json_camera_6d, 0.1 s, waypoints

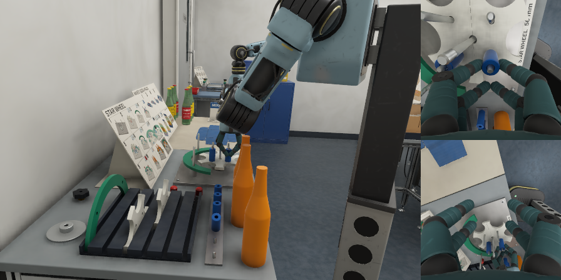R 122 -161 1306, 0 95 30, 93 12 -36, 46, tips 18 -31 131, 19 31 131, -19 31 130, -19 -31 130. L 69 45 1091, -5 95 31, 100 7 -4, 17, tips 19 16 131, 19 -17 131, -19 -8 129, -19 7 128. Base. Camera 426, 4 -96 -29
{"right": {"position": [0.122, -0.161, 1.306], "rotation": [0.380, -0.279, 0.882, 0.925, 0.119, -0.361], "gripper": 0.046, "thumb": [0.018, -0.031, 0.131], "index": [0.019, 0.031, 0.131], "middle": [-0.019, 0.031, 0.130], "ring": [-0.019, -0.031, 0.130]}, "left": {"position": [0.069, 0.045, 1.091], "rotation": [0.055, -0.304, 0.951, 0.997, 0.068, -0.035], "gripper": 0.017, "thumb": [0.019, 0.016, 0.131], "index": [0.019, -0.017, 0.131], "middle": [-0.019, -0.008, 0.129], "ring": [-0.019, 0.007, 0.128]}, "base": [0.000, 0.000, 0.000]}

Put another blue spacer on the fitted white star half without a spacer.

{"right": {"position": [0.122, -0.161, 1.306], "rotation": [0.380, -0.280, 0.882, 0.925, 0.119, -0.361], "gripper": 0.046, "thumb": [0.018, -0.031, 0.130], "index": [0.019, 0.031, 0.131], "middle": [-0.019, 0.031, 0.130], "ring": [-0.019, -0.031, 0.131]}, "left": {"position": [0.069, 0.046, 1.091], "rotation": [0.054, -0.305, 0.951, 0.997, 0.069, -0.035], "gripper": 0.002, "thumb": [0.019, 0.013, 0.130], "index": [0.019, -0.011, 0.129], "middle": [-0.019, -0.007, 0.129], "ring": [-0.019, 0.006, 0.128]}, "base": [0.000, 0.000, 0.000]}
